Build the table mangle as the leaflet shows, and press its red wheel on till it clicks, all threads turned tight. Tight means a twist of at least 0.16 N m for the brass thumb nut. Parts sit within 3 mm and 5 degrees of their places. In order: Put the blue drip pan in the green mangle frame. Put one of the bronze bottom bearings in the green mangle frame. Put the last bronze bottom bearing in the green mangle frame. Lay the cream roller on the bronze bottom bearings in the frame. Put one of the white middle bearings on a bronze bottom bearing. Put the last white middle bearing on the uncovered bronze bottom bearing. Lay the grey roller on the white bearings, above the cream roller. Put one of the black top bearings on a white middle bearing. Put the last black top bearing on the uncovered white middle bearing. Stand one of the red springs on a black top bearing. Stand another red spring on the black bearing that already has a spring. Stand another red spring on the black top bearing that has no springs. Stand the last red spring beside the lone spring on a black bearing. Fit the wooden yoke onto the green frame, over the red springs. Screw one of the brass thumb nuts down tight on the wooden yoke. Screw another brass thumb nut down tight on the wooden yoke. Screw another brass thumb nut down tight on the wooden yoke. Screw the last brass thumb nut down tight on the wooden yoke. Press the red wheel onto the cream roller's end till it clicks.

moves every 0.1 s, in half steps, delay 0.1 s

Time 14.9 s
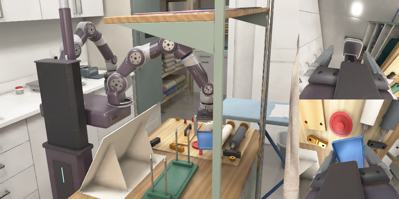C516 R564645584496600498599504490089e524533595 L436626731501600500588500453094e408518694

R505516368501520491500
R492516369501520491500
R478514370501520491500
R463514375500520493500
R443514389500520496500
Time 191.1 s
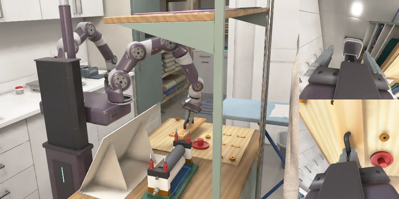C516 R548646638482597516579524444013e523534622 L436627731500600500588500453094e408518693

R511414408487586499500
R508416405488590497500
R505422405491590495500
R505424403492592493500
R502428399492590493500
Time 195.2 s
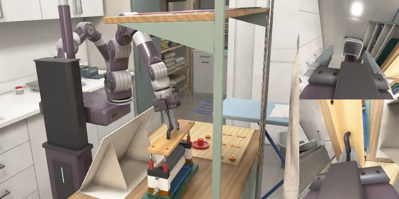C516 R520610524522596483412526539013e481508578 L436626731501600500588500453094e408518693

R495516501
R497514501
R497512501
R499510502
R499512502
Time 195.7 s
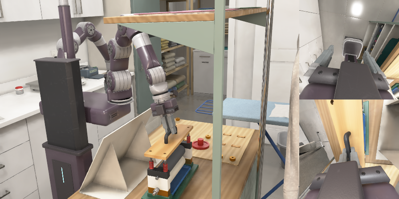C516 R519613523521596483412527540013e481509575 L436626731501600500588500453094e408518693

hold
hold
R499504502
R497496501
hold
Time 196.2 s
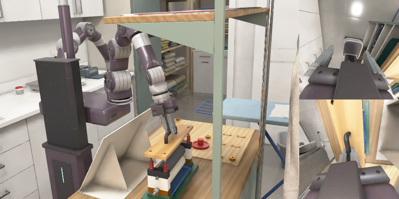C516 R519613523522596483412527540013e481509575 L436626731501600500588500453094e408518694

R497500498
R496506500
R497510501
R497512501
hold
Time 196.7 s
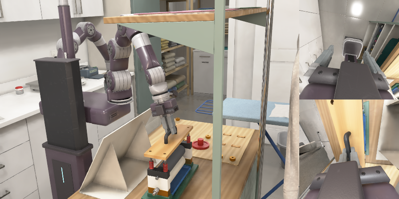C516 R519613523522596483412527540013e481509575 L436626731501600500588500453094e408518693

hold
R497502501
R498494503
R500496504
R500498507
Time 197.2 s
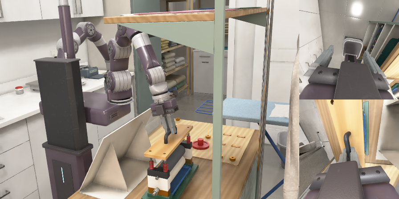C516 R519613523521596483412526540013e481509575 L436626731501600500588500453094e408518693

R500504507
R500508504
R499508502
R498502499
hold
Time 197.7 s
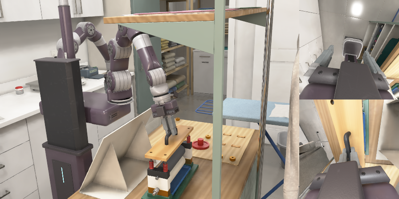C516 R519615524521596484412526540013e482510575 L436626731501600500588500453094e408518693

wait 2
R497498501
hold
R497506501
R496512502
R496512500
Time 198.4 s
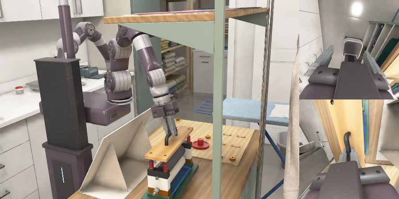C516 R519616524521596484412526540013e482510574 L436626731501600500588500453094e408518693

R497508498
R499502502
R501502505
R503500502
R501496498
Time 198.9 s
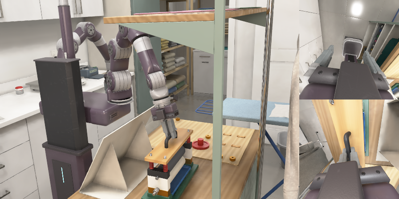C516 R519619524521596483412526540013e483511573 L436626731501600500588500453094e408518694

R496494500
R492496502
R493500503
R498504499
R500508500
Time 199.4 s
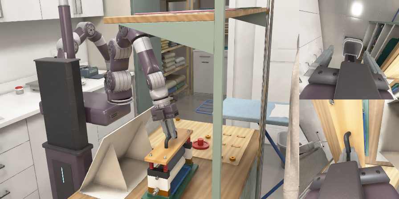C516 R519619524522596483412527540013e482511573 L436626731501600500588500453094e408518693

R499508502
R497504501
R497500501
hold
hold
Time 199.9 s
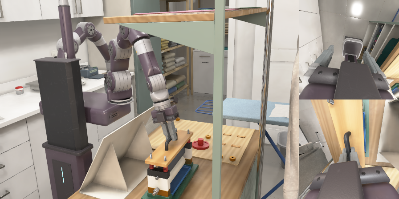C516 R519621524521596484412526540013e483512572 L436626731501600500588500453094e408518693

R497498501500500500521
hold
hold
hold
R497488501
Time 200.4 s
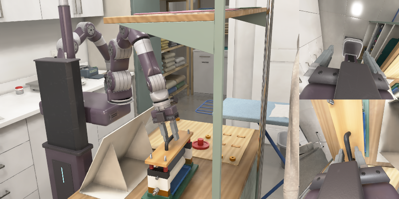C516 R519621524522596483412527540034e483512572 L436626731501600500588500453094e408518693

R499470502
R501452505497494501500
R503444514493486500500
R514446532490470501500
R532454556488450504500
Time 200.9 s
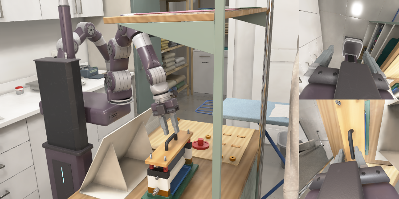C516 R520612525522596482410527535034e481508578 L436626731500600500588500453094e408518693

R549468581486430508500
R560486602486416512500
R566502612487408513500
R568516613489406514500
R564528611489406514507
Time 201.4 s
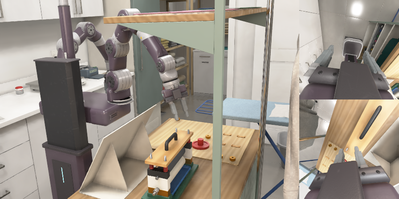C516 R533606547525596485407520469034e481504590 L436626731501600500588500453094e408518693

R561536611490406513500
R560540610492406514500
R557544607492406514500
R556548606493404512500
R551552601493404512500
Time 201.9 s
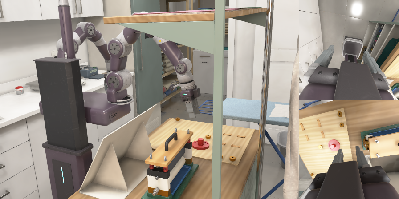C516 R550615576519598495463503407041e494508596 L436626731501600500588500453094e408518693

R548554599494406510500
R548558599494404510500
R546562598495404509500
R544566598496404507500
R539570594496406507500
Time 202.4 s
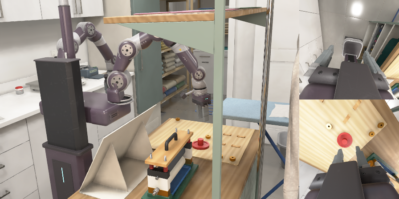C516 R563631602508600501549497413041e513520605 L436626731501600500588500453094e408518693

R536574592495408504500
R530574583496418502500
R519568565498434503500
R511558544499452502500
R505546522500472500500
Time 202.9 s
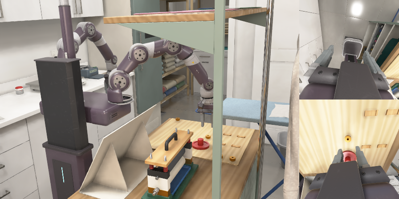C516 R573650624501600500596499472041e527539618 L436627731501600500588500453094e408518693

R500536507500486500500
R499526502
R497518501
R498510499
R498504499
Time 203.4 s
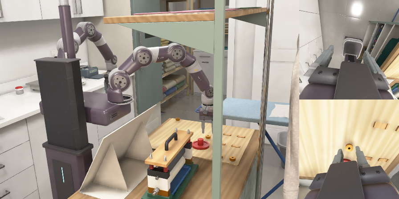C516 R574659628500600500599500486041e531547621 L436626731501600500588500453094e408518693

R497502498
hold
hold
hold
hold
R498514499
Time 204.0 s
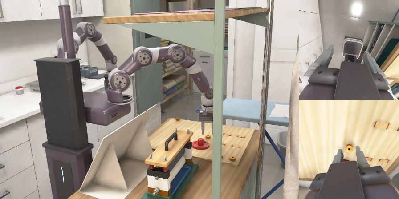C516 R574660627500600500599500486041e531548620 L436626731500600500588500453094e408518693

R498528499
R498528499
R500516500
R497508501
hold
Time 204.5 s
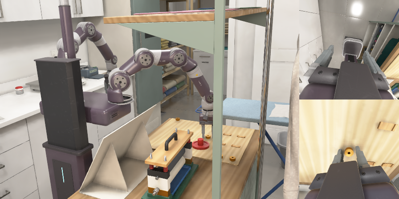C516 R574666627500600500599500485041e533552621 L437626731500600500588500453094e408518693

hold
R498498499501500498460
hold
hold
hold
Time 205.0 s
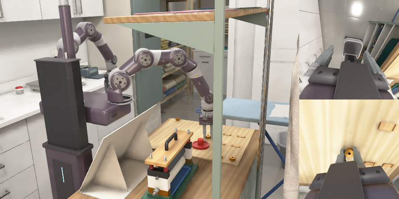C516 R574667627501600500599499486026e533552621 L436626731500600500588500453094e408518693

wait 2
R497478498
R493454496500498500500
R484432484501490503500
R472420465500480507500
R455414443500476512500
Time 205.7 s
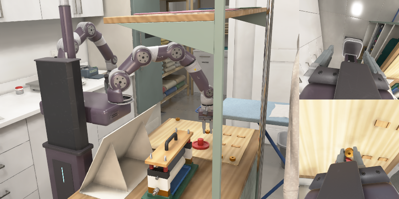C516 R572656625500600501600500491026e530545619 L436627731500600500588500453094e408518693

R443412428501478517500
R436412420505480519500
R434412416508482519500
R432416415508478514500
R435418414508474510500
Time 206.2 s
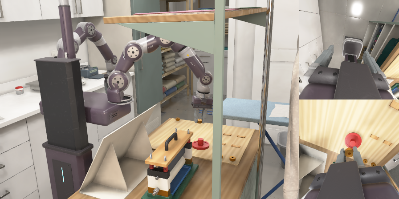C516 R557633605486599504599513510026e520526607 L436626731500600500588500453094e408518693

R436418413507468500500
R439422412506462490500
R436424408501458482500
R437428406496456479500
R437438404492460479500
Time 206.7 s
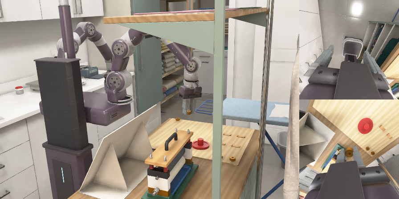C516 R541613582493600505590504543026e499510596 L436626731500600500588500453094e408518694

R436450401488466481500
R440472413489478491500
R450496428494490499500
R466520452498496503500
R479536473501498505500
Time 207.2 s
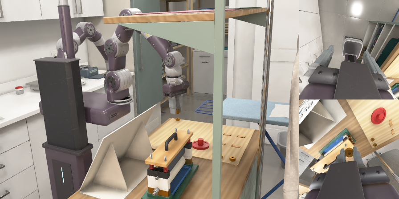C516 R526606560503600499579498561026e482503593 L436626731501600500588500453094e408518693

R489536487
R495528497
R497514501
hold
hold
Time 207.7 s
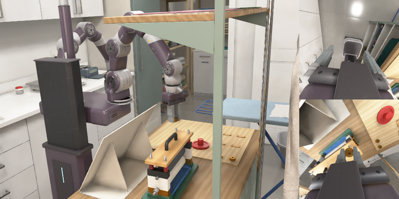C516 R524613558500600500579500562026e486506589 L436626731501600500588500453094e408518693

hold
hold
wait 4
R499508497
R503518495
R503522495
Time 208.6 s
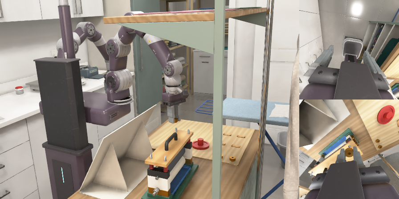C516 R524614557501600500579499562026e486507588 L436626731501600500588500453094e408518693

R503520495
R501518494500500500500
R499516497
R498514499
R498510499
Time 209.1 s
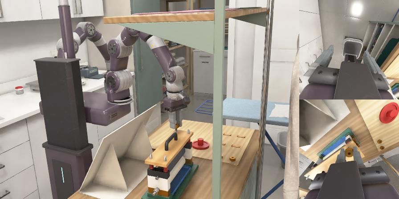C516 R525620556500600501579500562026e490510585 L436626731501600500588500453094e408518693

hold
R497500501
hold
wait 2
R497508501
R497514501500508500500
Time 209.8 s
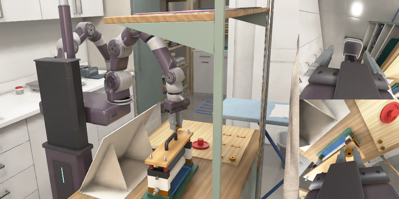C516 R525621556500600500579500562026e491511584 L436626731501600500588500453094e408518693

R498510499500544500500
R498502499500582500500
R498500499500600500500
R498500499502604501500
R498500499502604501500
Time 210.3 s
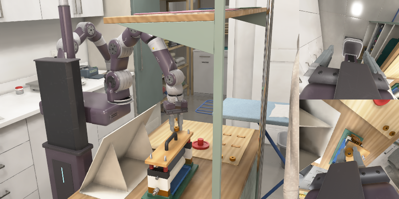C516 R526623556500600500599500515026e492512584 L436626731501600500588500453094e408518693

R497500498502606501500
R497500498500606500500
R497500498500606500500
R497500498502606501500
R498500499502606501500
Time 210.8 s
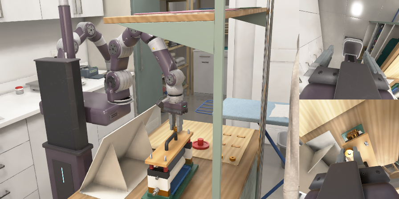C516 R526624556500600500568500427026e492511584 L436626731501600500588500453094e408518693

R498500499502606501500
R498500499502604501500
R497500498501606498500
R497500498501606498500
R496500500502604501500
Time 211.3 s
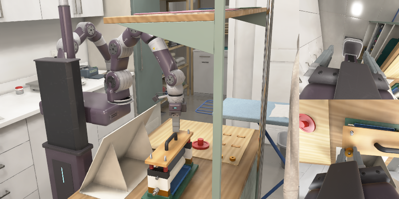C516 R526624556500600500476500403026e492511584 L436626731501600500588500453094e408518693

R497500501502604501500
R497500501503604499500
R497500501501604498500
R497500501500606500500
R497498501502604501500
